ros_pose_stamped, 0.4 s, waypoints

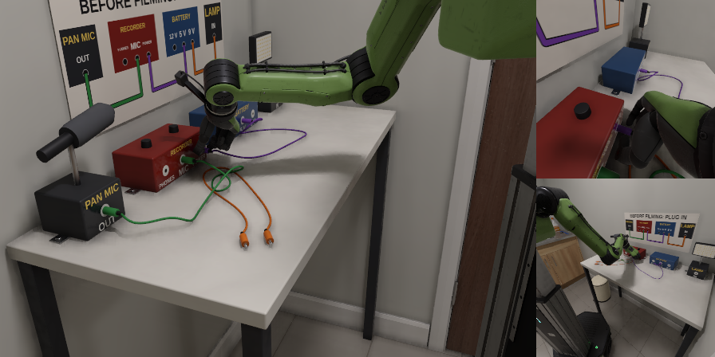R 430 -487 27, 43 -10 -90, -49 -86 -14, 10, tips 18 29 106, 18 66 108, 7 43 72, -10 40 63. Base. Camera 410 535 419, -11 -91 -41, -99 13 -2
pose: {position: {x: 0.4301, y: -0.4866, z: 0.0275}, orientation: {x: -0.937, y: 0.264, z: -0.227, w: 0.013}}
gripper: {position: 0.0102}
thumb: {thumb_x: 0.0175, thumb_y: 0.0290, thumb_z: 0.1062}
index: {index_x: 0.0175, index_y: 0.0656, index_z: 0.1075}
middle: {middle_x: 0.0066, middle_y: 0.0427, middle_z: 0.0717}
ring: {ring_x: -0.0100, ring_y: 0.0399, ring_z: 0.0634}
base: {forward: 0.0000, left: 0.0000, turn_left: 0.000}

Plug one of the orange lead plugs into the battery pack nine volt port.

pose: {position: {x: 0.4169, y: -0.4794, z: 0.0518}, orientation: {x: -0.937, y: 0.265, z: -0.228, w: -0.001}}
gripper: {position: 0.0144}
thumb: {thumb_x: 0.0173, thumb_y: 0.0259, thumb_z: 0.1063}
index: {index_x: 0.0176, index_y: 0.0675, index_z: 0.1076}
middle: {middle_x: 0.0066, middle_y: 0.0433, middle_z: 0.0739}
ring: {ring_x: -0.0100, ring_y: 0.0402, ring_z: 0.0651}
base: {forward: -0.0001, left: 0.0000, turn_left: 0.000}
